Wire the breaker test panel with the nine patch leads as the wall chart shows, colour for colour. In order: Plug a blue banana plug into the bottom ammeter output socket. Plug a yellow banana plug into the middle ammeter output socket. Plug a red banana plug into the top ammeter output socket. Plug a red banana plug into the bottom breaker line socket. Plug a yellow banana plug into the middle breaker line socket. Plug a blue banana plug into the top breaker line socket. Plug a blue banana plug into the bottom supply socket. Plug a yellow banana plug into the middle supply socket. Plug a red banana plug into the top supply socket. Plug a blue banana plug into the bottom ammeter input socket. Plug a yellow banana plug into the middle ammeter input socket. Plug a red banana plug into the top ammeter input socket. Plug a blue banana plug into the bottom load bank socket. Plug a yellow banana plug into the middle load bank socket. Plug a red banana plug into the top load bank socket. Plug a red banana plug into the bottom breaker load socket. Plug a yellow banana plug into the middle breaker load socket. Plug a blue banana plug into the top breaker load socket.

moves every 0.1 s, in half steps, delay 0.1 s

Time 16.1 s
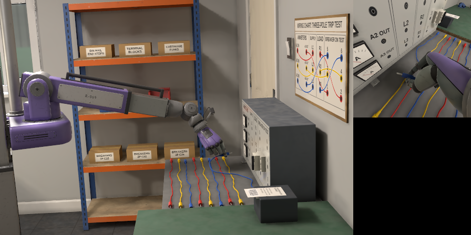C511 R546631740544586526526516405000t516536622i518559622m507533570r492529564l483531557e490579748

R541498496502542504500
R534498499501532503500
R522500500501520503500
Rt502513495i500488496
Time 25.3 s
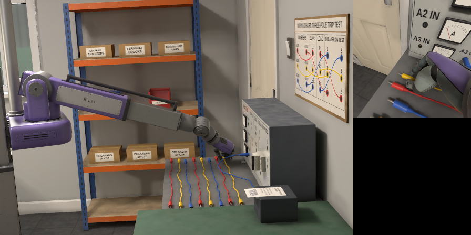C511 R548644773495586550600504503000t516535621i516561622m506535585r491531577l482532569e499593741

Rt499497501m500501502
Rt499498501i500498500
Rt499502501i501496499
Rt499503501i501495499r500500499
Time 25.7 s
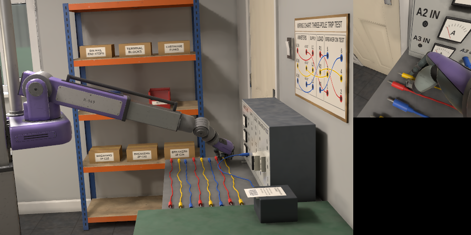C511 R548644773495586550600504503000t516535621i516561622m506536587r491531579l482532570e499593741

Rt499499500i500499500
Rt500504498i501496499m500499498r500499497l500500499
Rt500506497i501493498m500498496r500499496l501499496
Rm500498496r500499496
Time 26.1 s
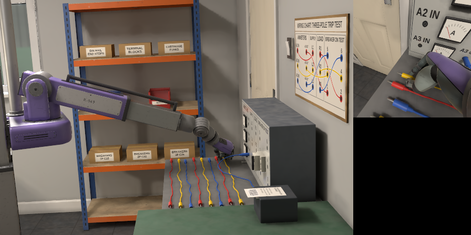C511 R548644773495586550600504503000t516536621i517559622m506535585r491531577l482532569e499593741

Rm500498496r500499496l502499496
Rm501498496r500499496l502500496
Rm501499496r500499496l501500496
Rm500499496r500499496l501499496
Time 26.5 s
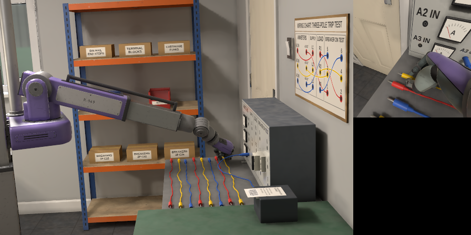C511 R548644773495586550600504503000t516536621i516559621m507533579r492530572l483531562e499593741

Rm500499496r500499496l500500497
R500490500m500499496r500499496
R497476501
R484470506t500505498i500496499m500500498r500500497
R463478516t501503499i500498500m500501500r500501498l501500501
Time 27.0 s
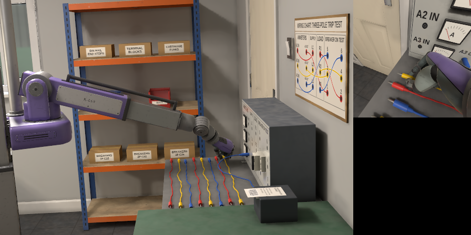C511 R548641773495586550600504503000t515536621i516559621m507532575r492528568l483531560e498590741

R455490521m500501501r500501500l500500503
R463502516m500501502
R477506509i501496499m500501502r500500501l500500503
hold
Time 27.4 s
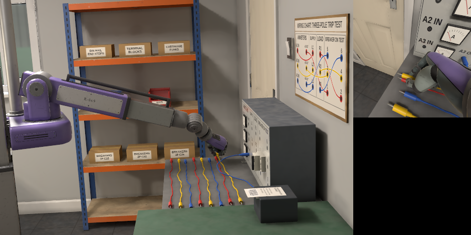C511 R540640777495586550600504503000t516536621i516560622m507533576r492529569l483531561e491590744

hold
R498498499
hold
hold
R498502499
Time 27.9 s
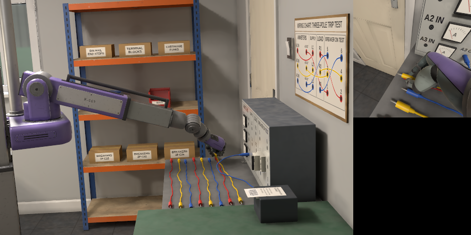C511 R539640777495586550600504503000t516536621i517559622m507534577r492529570l483531562e490590744

R498506499m500500502l501500502
Ri500498500r499500500
Rt500502500m500500502r499501501l500501503
R500502500m500501502r500501501
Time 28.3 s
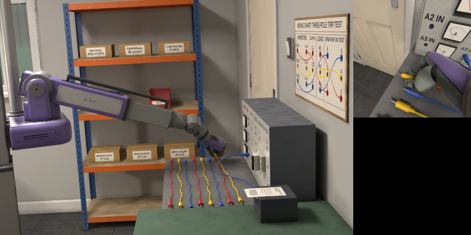C511 R539641777495586550600504503000t516536621i516560622m507534579r492529571l483531563e490590744

Ri500498500m500501503r500500501l500501503
Ri500499500r500500501
Rt500505498i500497499m500500502r500500501l501500503
Rt501510497i501492498m499500500r500500499l501500501
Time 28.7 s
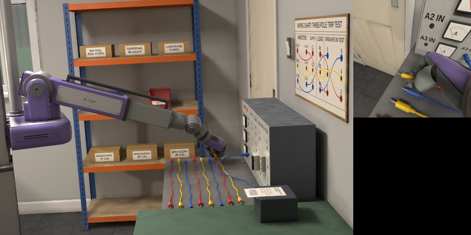C511 R539641777495586550600504503000t516535622i516560622m507534581r492530573l482531566e490591744

Rt501511496i502490497m500499496r500499496l501500497
Rt500506498i501494498
R499496497500504500500m500499496r500499496l501500496
R498484492500512500500m500499496r500499496
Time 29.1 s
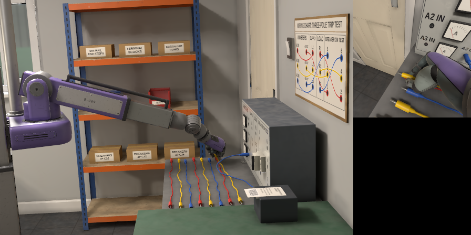C511 R539641777495586550600504503000t516536621i516560622m507534578r492529571l483531563e490591744

R497472483502524501500l501500498
R496460473502536501500
R495454463502544504500i501494499m500500499r500500498
R496454455502548504500t501508498i501492499m500500498r500500497
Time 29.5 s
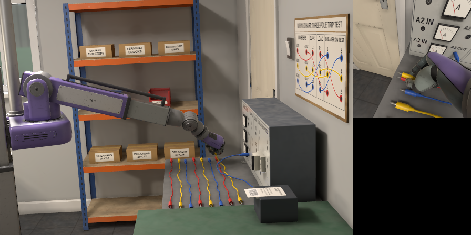C511 R539635773504586551598505483000t516536621i516560621m507533575r492529568l483531560e485584745

R496462447502548504500t501509497i501490498m500500497l501500499
R497466443501550503500t501511496i502489497m500500497r500500497l501500498
R498466441501550503500t501513495i502488497m500500497r500500497
R498466441501550506500t501515494i502487496r499500497l500500499
